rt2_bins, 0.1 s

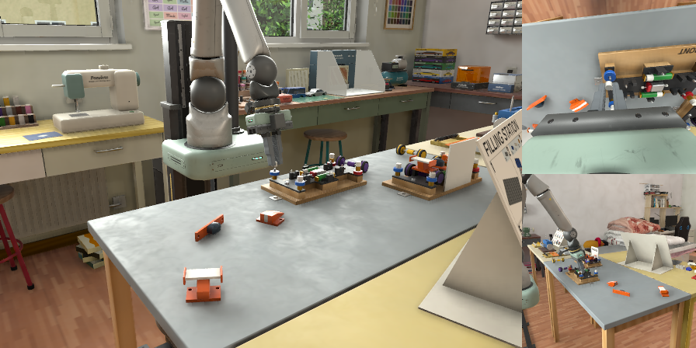R 398 -10 84, 26 0 -97, -1 100 0, 13. Camera 1189 -623 373, -77 56 -31, 58 81 0

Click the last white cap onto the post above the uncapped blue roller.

0 128 128 128 128 128 128 255
